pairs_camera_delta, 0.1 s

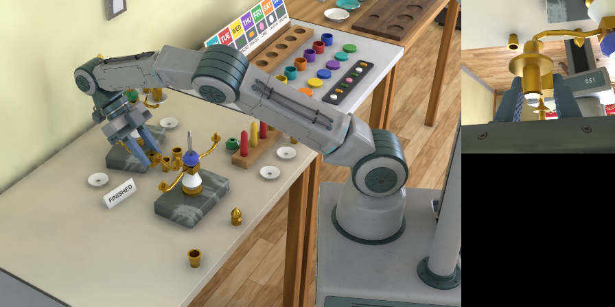R -184 7 1567, 56 81 16, 54 -51 67, 32. Base. Camera 1153, -1 -80 -60

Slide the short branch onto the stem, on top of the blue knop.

position x=+32 y=-45 z=+8 rotation rx=+0.1 ry=-0.6 rz=-0.5 grip=-8 | base forward=+0 left=+0 turn_left=+0.0
